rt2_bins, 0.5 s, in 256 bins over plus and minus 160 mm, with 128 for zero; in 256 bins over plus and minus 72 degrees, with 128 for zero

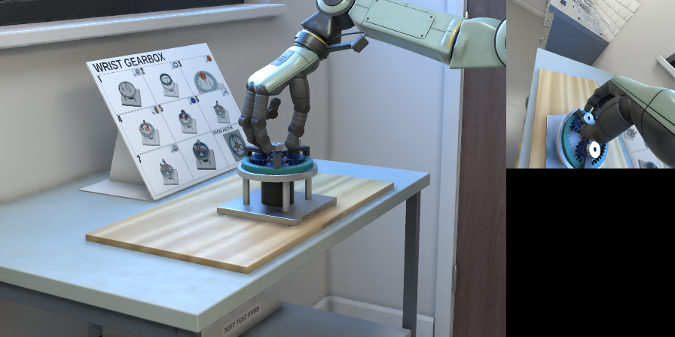R 456 148 146, 2 1 -100, 48 87 2, 29, tips 19 32 149, 31 80 150, 8 80 150, -13 49 80. Camera -422 1288 451, 62 -75 -24, -78 -63 -2

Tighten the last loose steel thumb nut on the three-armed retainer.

0 128 128 128 128 129 207 191 128 128 128 128 128 128 128 128 128 128 128 128
